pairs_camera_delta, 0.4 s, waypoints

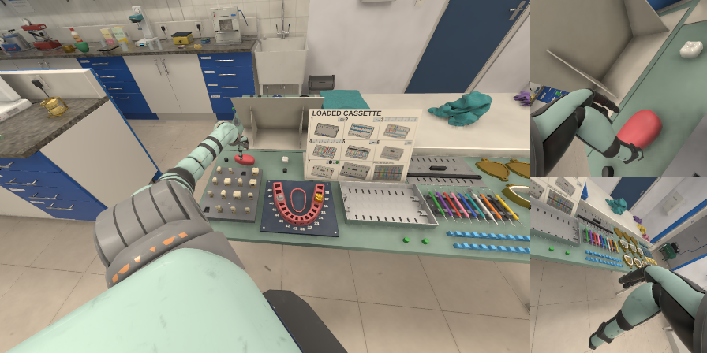R 483 247 266, 5 68 73, 78 -49 39, 81, tips 13 -10 103, 18 89 104, 3 90 105. L -99 -115 901, 5 68 73, -29 71 -64, 44, tips 13 -1 104, 13 -77 105, 5 -37 62. Base. Head 52 45. Camera 1430, -5 -68 -74

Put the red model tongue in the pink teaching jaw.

R: position x=+0 y=+0 z=+0 | L: position x=+0 y=+18 z=+35 rotation rx=-0.3 ry=+0.3 rz=-0.2 grip=-6 thumb thumb_x=+0 thumb_y=-6 thumb_z=+0 index index_x=+0 index_y=+6 index_z=+0 middle middle_x=+0 middle_y=+0 middle_z=-1 | base forward=+0 left=+0 turn_left=+0.0 | head pan=-0.1 tilt=+0.0
